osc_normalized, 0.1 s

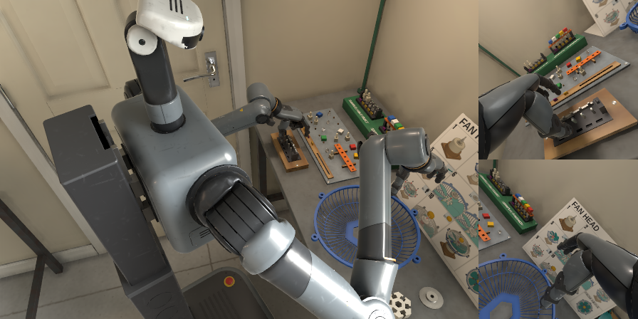R 560 -233 193, 0 0 -100, 100 0 0, 96, tips 17 -13 122, 29 106 123, 6 107 125, -18 107 121. L 514 191 59, 7 -5 -100, -97 23 -8, 46, tips 17 -5 124, 28 -91 125, 6 -44 75, -13 -40 66. Base. Camera -68 -530 897, 31 62 -72, 86 -51 -7

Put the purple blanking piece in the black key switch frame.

[0.000, 0.000, 0.000, 0.000, 0.000, 0.000, -1.00, 0.000, 0.000, 0.000, 0.000, 0.000, 0.000, 0.000, 0.000, 0.000, 0.000, 0.000, 0.000, 0.024, 0.003, 0.002, 0.000, 0.001, 0.038, 0.37, 0.001, -0.035, -0.001, -0.002, 0.024, -0.001, 0.000, 0.000, 0.000, 0.000, 0.000, 0.000, 0.000, 0.000, 0.000]
